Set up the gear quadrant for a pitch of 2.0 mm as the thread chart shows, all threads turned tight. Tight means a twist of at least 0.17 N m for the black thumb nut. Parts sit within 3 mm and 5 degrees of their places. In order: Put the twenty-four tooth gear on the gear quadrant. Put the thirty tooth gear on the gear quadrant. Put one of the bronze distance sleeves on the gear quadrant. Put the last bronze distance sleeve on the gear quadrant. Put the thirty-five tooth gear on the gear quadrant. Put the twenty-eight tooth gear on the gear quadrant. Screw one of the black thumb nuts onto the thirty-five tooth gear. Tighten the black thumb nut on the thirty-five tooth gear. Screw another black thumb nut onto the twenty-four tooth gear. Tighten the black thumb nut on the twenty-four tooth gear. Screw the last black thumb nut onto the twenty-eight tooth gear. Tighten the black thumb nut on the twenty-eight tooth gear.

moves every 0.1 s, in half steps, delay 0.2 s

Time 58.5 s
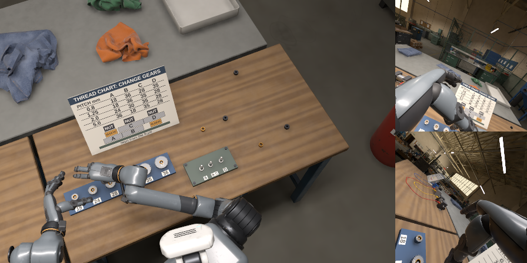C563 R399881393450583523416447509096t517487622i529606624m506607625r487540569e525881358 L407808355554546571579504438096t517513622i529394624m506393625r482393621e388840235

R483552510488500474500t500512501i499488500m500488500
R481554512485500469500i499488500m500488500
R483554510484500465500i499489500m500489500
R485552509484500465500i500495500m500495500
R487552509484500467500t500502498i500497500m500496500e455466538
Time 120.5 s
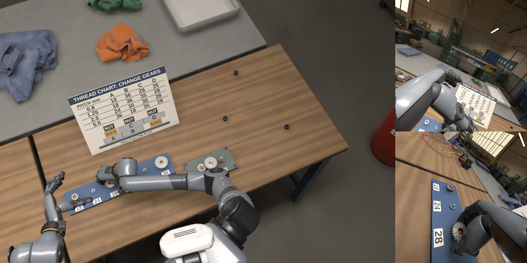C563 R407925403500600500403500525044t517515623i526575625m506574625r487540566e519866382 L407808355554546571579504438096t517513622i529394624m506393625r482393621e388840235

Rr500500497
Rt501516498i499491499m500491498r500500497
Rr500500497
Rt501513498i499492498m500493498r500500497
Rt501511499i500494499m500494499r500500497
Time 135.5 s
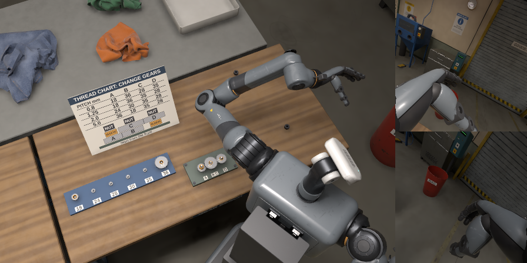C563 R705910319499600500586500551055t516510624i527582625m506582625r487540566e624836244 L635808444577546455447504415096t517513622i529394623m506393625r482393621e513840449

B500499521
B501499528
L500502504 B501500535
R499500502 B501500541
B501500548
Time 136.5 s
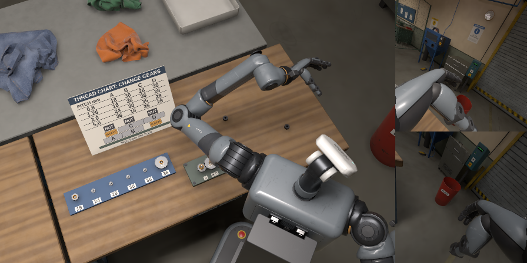C563 R705910355499600500570500572055t516510624i527582625m506582625r487540566e649836263 L604808456586546477472504404096t517513622i529394623m506393625r482393621e483840427

L497500500 B502500577
B502500580
R499498501500498500500 B502500582
B502500585
R500500500 B502500587
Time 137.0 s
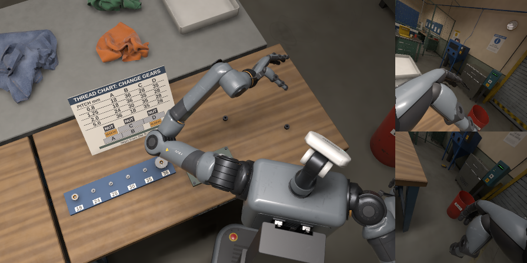C563 R695910392499600500547500588055t516510624i527582625m506582625r487540566e667836289 L570808462589545501500504400096t517513622i529394624m506393625r482393621e462840399

Re503496501 B502500586
B502499585
B502499585
B502499584
B502499581
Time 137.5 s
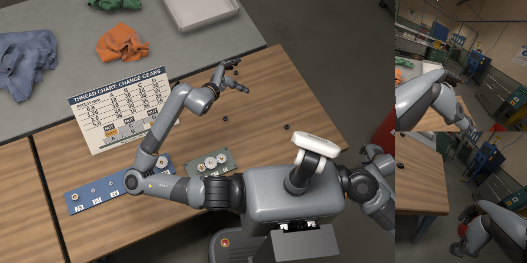C563 R675910425499600500519500598055t516510624i527582625m506582625r487540566e677835316 L536808457585546526528504404096t517513622i529394623m506393625r482393621e450840370

B502499578
B502499574
B502499571
B502499566
L502500500 B502499560
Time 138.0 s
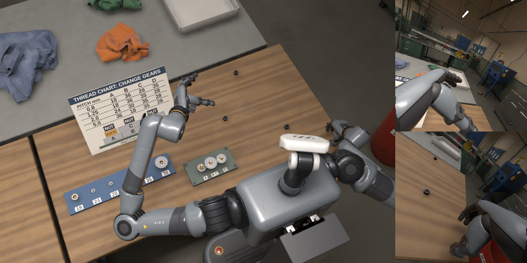C563 R642910454499600500487500599055t516510624i527582625m506582625r487540566e679835354 L500808440572545552557504418096t517513622i529394623m506393625r482393621e447840327

R502500500 B502499554
B502499548
B502499542
B501499535
R502500498 B501499528
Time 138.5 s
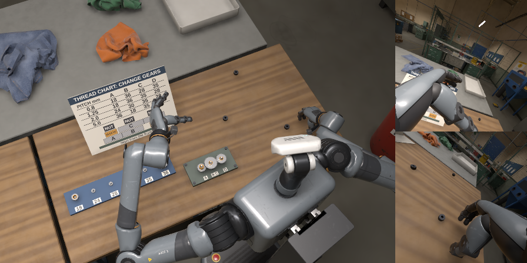C563 R617910467499600500467500594055t516510624i527582625m506582625r487540566e674835375 L481808423560545566573504431096t517513622i529394623m506393625r482393621e452840303

L502500500 B501499520
R502500498500502500500 B501499513
L501500502 B500499506
hold
hold
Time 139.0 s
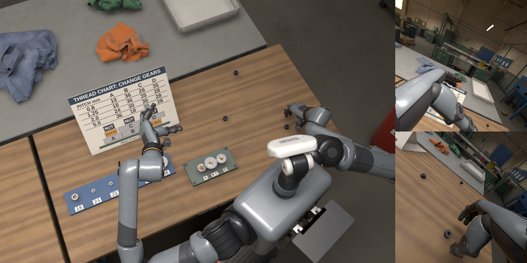C563 R606910470500600499460500592055t516510624i527582625m506582625r487540566e671835382 L474808415554546571578504438096t517513622i529394623m506393625r482393621e455840295

R499522504t500502500i500498500m500498500 B500500500
R496544509t500505500i500495500m500495500
R495558513m500495500
R495562511502500499500t500505500i500495500m500495500
R499558506t500504500
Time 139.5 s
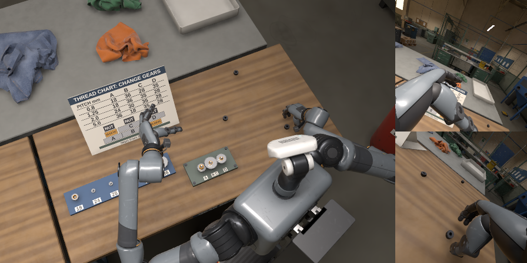C563 R605916471500600499460500591049t516513624i526579625m506579625r487540566e669841383 L474808415554546571578504438096t517513622i529394623m506393625r482393621e455840295

R500546502t501504500
R500532500t500501500
R500520498t500503500i500498500m500498500
R500510500t500501500i500499500m500499500
Rt500501500
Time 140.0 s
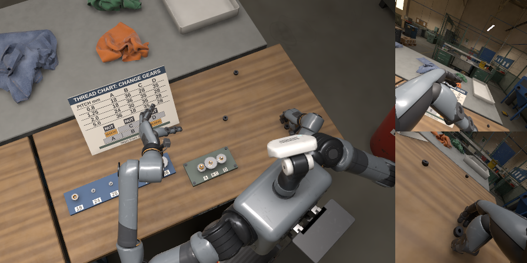C563 R605928473500600500460500591041t517518624i526575625m506575625r487540566e665848383 L474808415554546571578504438096t517513622i529394623m506393625r482393621e455840295

Ri500501500m500501500
hold
Rt500503500i500497500m500497500
R502500500t500505500i500495500m500495500
R502496500
Rt500505500i500495500m500495500
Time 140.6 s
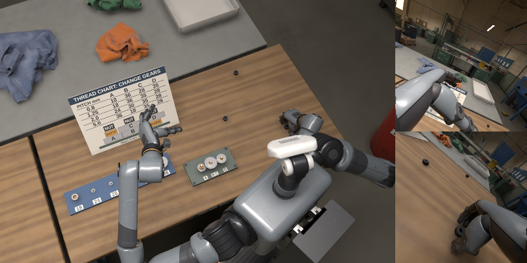C563 R605929473500600500460500591036t516519624i526572625m506572625r487540566e665848383 L474808415554545571578504438096t517513622i529394623m506393625r482393621e455840295

Rt500505500i500495500m500495500
Ri500495500m500495500
Rt500505500i500495500m500495500
Rt500505500i500495500m500495500
Rt500505500i500495500m500495500
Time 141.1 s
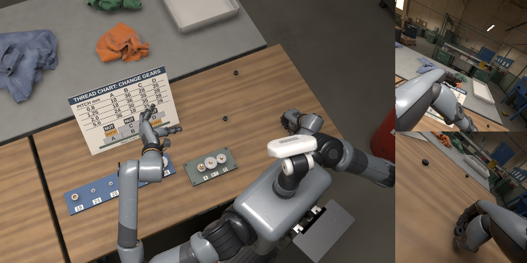C563 R605928473500600500460500591023t516526624i525565625m506565625r487540566e665848383 L474808415554546571578504438096t517513622i529394623m506393625r482393621e455840295

Rt501500500i500500499m500495500
Rt501502500i500498500m500499500
Rt501508498i500496499m500498499
Rt501513497i499493499m500497498r500500497
hold
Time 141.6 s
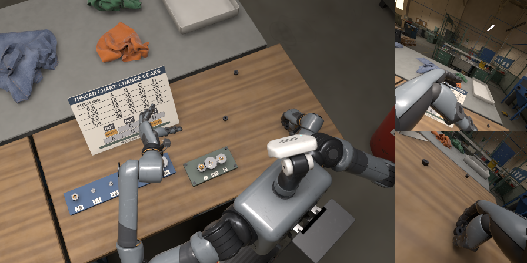C563 R605928473500600500460500591018t517527624i525563625m506561625r487540566e665848383 L474808415554546571578504438096t517513622i529394623m506393625r482393621e455840295

Rm500495498r500500497
Rt501511497r500500497
Rr500500497
Rm500496498r500500497
hold
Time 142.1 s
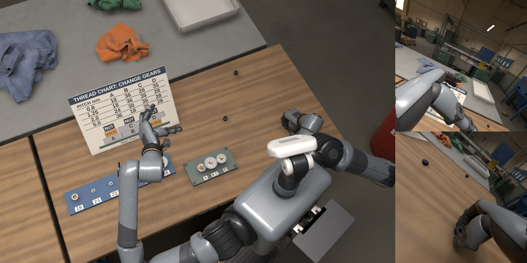C563 R605928473500600500460500591016t516529624i525563625m506560625r487540562e665848383 L474808415554546571578504438096t517513622i529394624m506393625r482393621e455840295

R500498500r500501497
R500488500
R498476500
R496462501500498500500i499493498r500501499
R489452501502494500500
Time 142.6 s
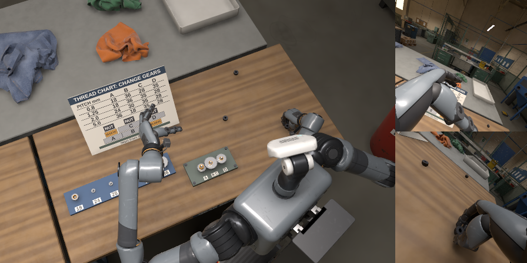C563 R605926473500600500460500591016t516529624i525563625m506561624r487541558e666847383 L474808415554546571578504438096t517513622i529394623m506393625r482393621e455840295

R462450503510484500500
R437456505516474500500
R425466504522470501500
R421472503524470504500
R422478499524472504500
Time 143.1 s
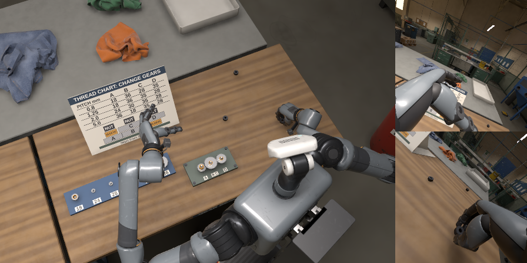C563 R593914474499599512445490583016t516529624i525563625m506561624r487542557e667845386 L474808415554546571578504438096t517513622i529394623m506393625r482393621e455840295

R425482496523472506500
R423484493523472506500t501512497i499492497m500495498r500501499
R420484490521470507500
R415484487515466506500t502513497m500494498e492510548
R409486483510464502500t502514496i499492497e496500573
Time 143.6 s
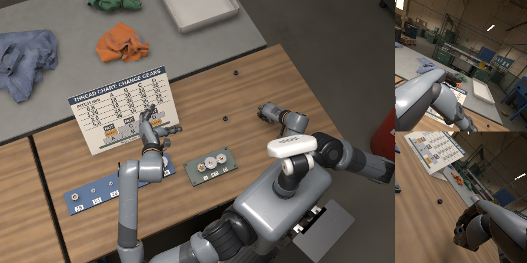C563 R571909473489594531426471561016t516529624i525562625m506561624r486543556e663853388 L474808415554546571578504438096t517513622i529394624m506393625r482393621e455840295

R408488479504464501500
R410490473502464499500t502515496i499492498
R412490465502462499500
R415492460500462498500
R421494453499462498500
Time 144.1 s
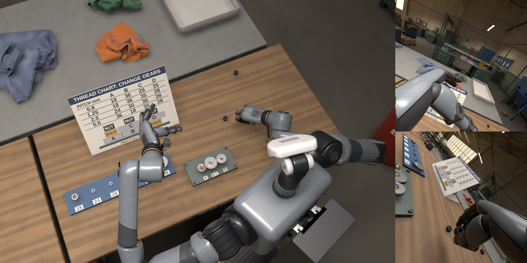C563 R546905467478592531410468531016t516530624i525562625m506560625r486543556e659853410 L474808416554546571578504438096t517513622i529394623m506393625r482393621e455840295

R426496448497464495500
R435498447492466490500
R444500445489468485500
R452502445488468483500
R458504444486470482500
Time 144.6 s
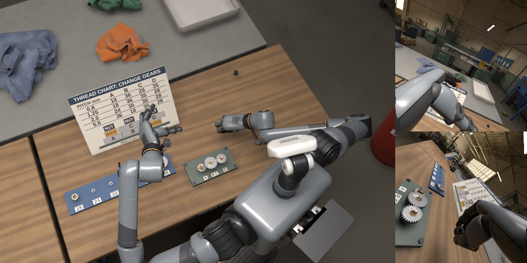C563 R527905453477595520403476501016t516530624i525562625m506560625r486543556e649848434 L474808415554546571578504438096t517513622i529394623m506393625r482393621e455840295

R465504442486470480500
R470506439487470478500
R477508436489470479500
R482512434488470481500
R486516434489470485500
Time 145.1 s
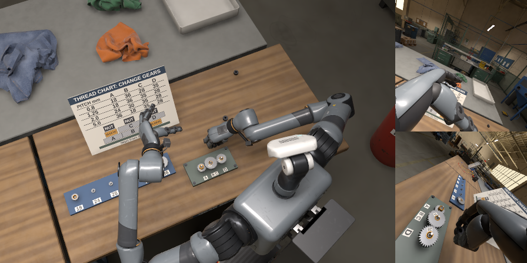C563 R518906438490599507403491478016t516530624i525562625m506560625r486543556e636844448 L474808415554546571578504438096t517513622i529394623m506393625r482393621e455840295

R492520442493472488500
R497512464496482493500
hold
hold
R502500500
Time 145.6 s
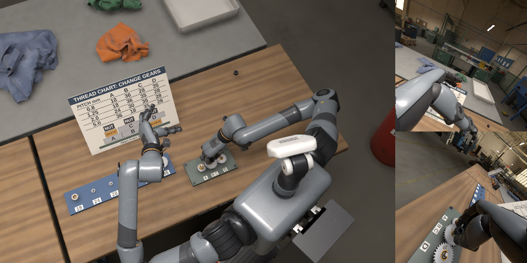C563 R516910424500600500410500457016t516530624i525562625m506561625r486543556e623846453 L474808415554546571578504438096t517513622i529394623m506393625r482393621e455840295

R500502500
R494506499
R490512500
R492512500
R496512499
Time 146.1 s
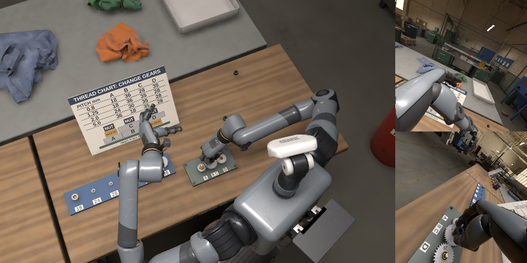C563 R515911424500600500410500457016t516530624i525562625m506561625r486543556e623846453 L474808415554546571578504438096t517513622i529394624m506393625r482393621e455840295

R500514500
R502516499
R500512500
R500506500
R500506500
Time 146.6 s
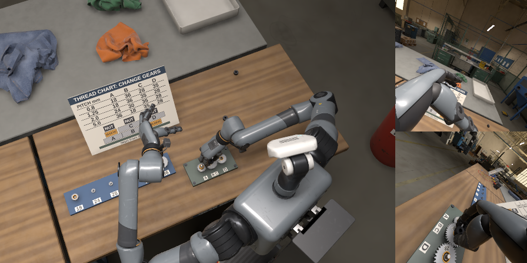C563 R515915424500600500410500457015t516529624i525562625m506560624r486543556e622848452 L474808415554546571578504438096t517513622i529394624m506393625r482393621e455840295

hold
hold
R502504500500512500500
R502502500500526500500t503515496
R502502500500546498500
R500502498500564498500
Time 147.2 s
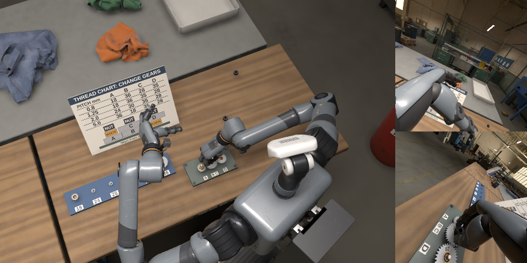C563 R515915424499600500406499465015t516529624i525562625m506560625r486543556e624851450 L474808415554546571578504438096t517513622i529394623m506393625r482393621e455840295

R500502498502582499500
R499502498502596500500
R498502500502604500500
R498502500502604500500
R496502499502606499500
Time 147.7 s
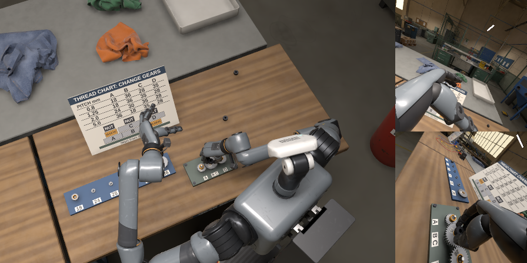C563 R515915424500600499408500540015t516529624i525562625m506560625r486543556e627871427 L475808415554546571578504438096t517513622i529394623m506393625r482393621e455840295

R496502501502606499500e428554401
R496502501502606500500
R496502501502604500500
R498502501500604498500e400520421
R497500503500598498500
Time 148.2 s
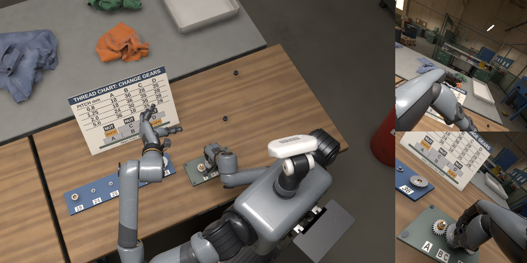C563 R515915424499600500472500596015t515529624i525561625m506560625r486543556e614883405 L475808415554546571578504438096t517513622i529394623m506393625r482393621e455840295

R496500501502562499500
hold
R498500501500504500500t505515496
hold
Rt504511497i500495498m500495498
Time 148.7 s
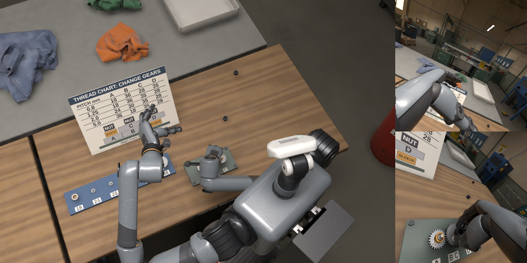C563 R515915424500600500527500596015t515529624i525561625m506561625r486543556e596886390 L475808415554546571578504438096t517513622i529394624m506393625r482393621e455840295

R496502501500498500500t501504499i500498499m500499499
R496502501500496500500t499500500i500501500m500501500
R496500501500490502500t499499500i500501500m500502500
R496498501500480502500t500498500i500502500m500502500
R498498500500460500500t500498500i500502500m500502500
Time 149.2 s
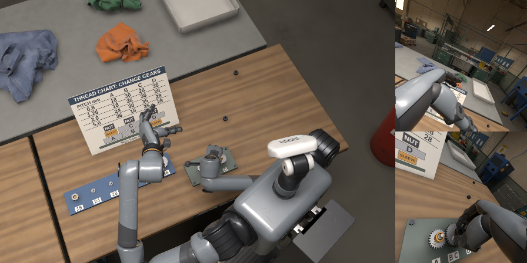C563 R515915424500600500525500597018t515528624i525563625m506562625r486543556e596886391 L474808415554546571578504438096t517513622i529394623m506393625r482393621e455840295

R500496500500438500500t501495500i501506500m500506500r500499502e558496548
R502496499500418500500t501493500i501509500m500510500r500499505
R504496499500402500500t501496500i501507500m500508500r500499505
R504498499498394501500t501498500m500504500r500499505e591466591
R504498499498394501500t501500500r500499505
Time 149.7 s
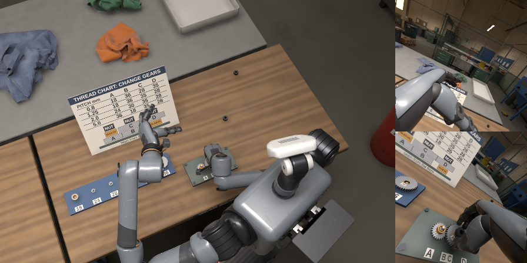C563 R514914424501600501462500593034t516521624i526571625m506572625r487542560e613883404 L474808415554545571578504438096t517513622i529394624m506393625r482393621e455840295

R502498500498394501500m500499500r500499504
R502498500498394501500r500499503e550426614
R501498502498394501500
R503498503498394501500
R501498504498398501500r500500501
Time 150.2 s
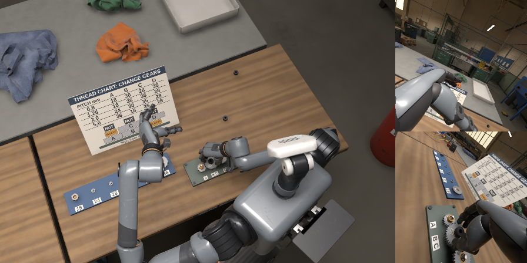C563 R515914424501600501404501528035t517521624i526572625m506572625r487540566e627871426 L474808415554545571578504438096t517513622i529394624m506393625r482393621e455840295

R501498504498400501500
R500500506498400500500
R500500506498400500500e427434562
R499496504496398499500
R498496501496394499500
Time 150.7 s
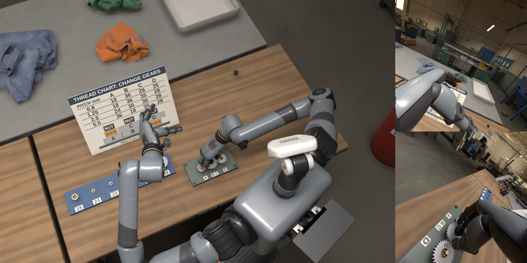C563 R515915425500600502421501438035t517521624i526572625m506572625r487540567e620846455 L474808415554546571578504438096t517513622i529394623m506393625r482393621e455840295

R498496501498394500500
R498498500498394500500
R498498500499394498500
R498498500499392498500
R496498501500392498500
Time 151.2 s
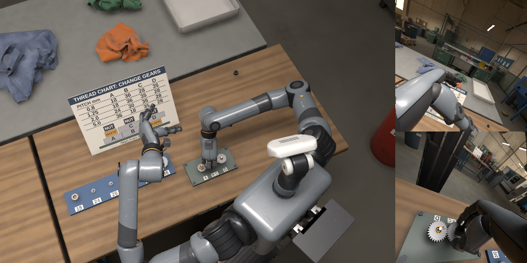C563 R515914425499600500517500401035t517521624i526572625m506572625r487540567e592842460 L474808415554546571578504438096t517513622i529394624m506393625r482393621e455840295

R498498501500392498500
R498498500500392498500e420484482
R498498500502394499500e425472485
R498498500502394500500e428450490
R498498500500396500500e434440492
